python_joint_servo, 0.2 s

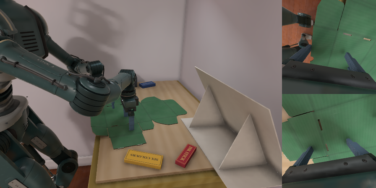R joints 60 20 -83 85 -117 84 -116, 455 -58 807, 0 0 -100, -1 100 0, 110. L joints 37 26 -66 114 43 -103 -17, 341 73 822, 5 1 -100, 100 1 5, 110. Torso joints 423. Base. Camera 321 -760 1237, 24 89 -39, 96 -27 0
right.servo_j([1.053, 0.355, -1.441, 1.478, -2.048, 1.469, -2.033])
right.gripper.move(0.110)
left.servo_j([0.651, 0.453, -1.154, 1.990, 0.745, -1.791, -0.303])
left.gripper.move(0.110)
torso.move(0.423)
base.move(0.000, 0.000, 0.000)

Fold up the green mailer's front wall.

right.servo_j([1.037, 0.350, -1.454, 1.453, -2.053, 1.448, -2.055])
left.servo_j([0.685, 0.444, -1.125, 1.998, 0.777, -1.825, -0.300])
torso.move(0.422)
